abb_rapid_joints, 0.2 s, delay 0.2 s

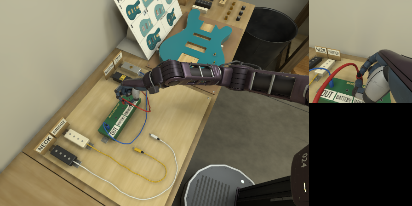R joints 46 29 -39 93 36 -57 62, 632 -66 113, 23 58 -78, 97 -20 14, 2, tips 14 29 90, 16 49 92, 5 38 53, -8 36 47, -18 35 43. Torso joints 711. Base. Camera 414 196 656, 18 -48 -86, -93 -38 1
MoveAbsJ [46.1,28.7,-39.5,92.6,35.6,-56.5,62.2], vmax, fine, tool0;
g_MoveTo 1.8;
Set_thumb [14.4,28.7,90.2];
Set_index [16.3,48.7,91.9];
Set_middle [5.4,37.5,53.2];
Set_ring [-8.2,36.2,47.4];
Set_little [-18.3,35.1,43.3];
Set_torso [711.2];
Set_base [0.0,0.0,0.0];

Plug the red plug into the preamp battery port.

MoveAbsJ [44.6,19.2,-37.4,80.6,29.3,-52.5,71.2], vmax, fine, tool0;
g_MoveTo 0.0;
Set_thumb [15.4,38.4,85.7];
Set_index [17.3,39.2,86.3];
Set_middle [5.4,37.0,53.4];
Set_ring [-8.2,36.0,47.2];
Set_little [-18.3,35.1,42.3];
